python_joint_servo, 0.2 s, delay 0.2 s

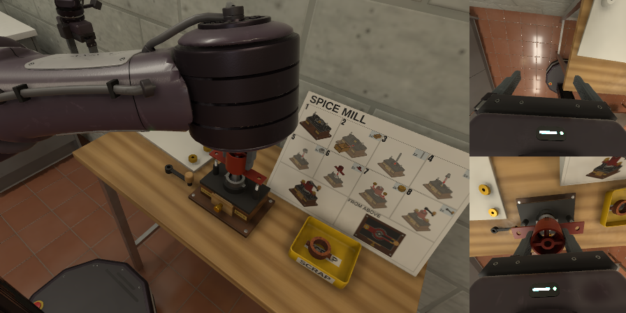R joints 119 64 -128 107 -76 8 -50, 449 -343 164, 0 0 -100, 0 -100 0, 57. L joints 124 53 -125 110 -77 16 142, 456 271 213, 0 0 -100, 0 -100 0, 110. Torso joints 814. Base. Camera 41 -599 625, 61 39 -69, 59 -80 7
right.servo_j([2.078, 1.112, -2.229, 1.859, -1.319, 0.146, -0.871])
right.gripper.move(0.057)
left.servo_j([2.163, 0.929, -2.182, 1.917, -1.342, 0.279, 2.485])
left.gripper.move(0.110)
torso.move(0.814)
base.move(0.000, 0.000, 0.000)

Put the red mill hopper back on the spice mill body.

right.servo_j([2.074, 1.105, -2.226, 1.857, -1.317, 0.148, -0.867])
right.gripper.move(0.048)
left.servo_j([2.163, 0.930, -2.182, 1.918, -1.342, 0.279, 2.485])
